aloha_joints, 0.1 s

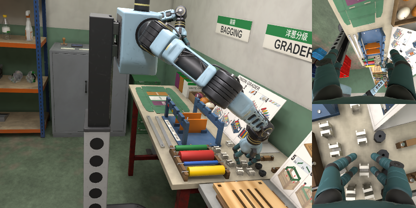R joints 58 48 -93 73 103 -43 25, 501 -229 26, 10 41 -90, 97 -23 1, 30, tips 19 -23 131, 19 23 131, -19 23 131, -19 -23 131. L joints 138 101 -122 115 -67 104 11, 334 369 360, -8 -38 -92, 98 -21 0, 112, tips 19 66 131, 19 -66 131, -19 -66 131, -19 66 131. Torso joints 813. Base. Camera -126 -1148 620, 22 91 -35, 98 -20 10
[2.410, 1.755, -2.122, 2.009, -1.165, 1.819, 0.200, 1.00, 0.019, 0.066, 0.131, 0.019, -0.066, 0.131, -0.019, -0.066, 0.131, -0.019, 0.066, 0.131, 1.014, 0.845, -1.628, 1.277, 1.792, -0.758, 0.440, 0.27, 0.019, -0.023, 0.131, 0.019, 0.023, 0.131, -0.019, 0.023, 0.131, -0.019, -0.023, 0.131, 0.813, 0.000, 0.000, 0.000]

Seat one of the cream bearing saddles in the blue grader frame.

[2.410, 1.754, -2.122, 2.009, -1.164, 1.818, 0.200, 1.00, 0.019, 0.066, 0.131, 0.019, -0.066, 0.131, -0.019, -0.066, 0.131, -0.019, 0.066, 0.131, 1.013, 0.845, -1.628, 1.277, 1.790, -0.757, 0.441, 0.21, 0.019, -0.018, 0.131, 0.019, 0.017, 0.131, -0.019, 0.017, 0.131, -0.019, -0.019, 0.131, 0.813, 0.000, 0.000, 0.000]
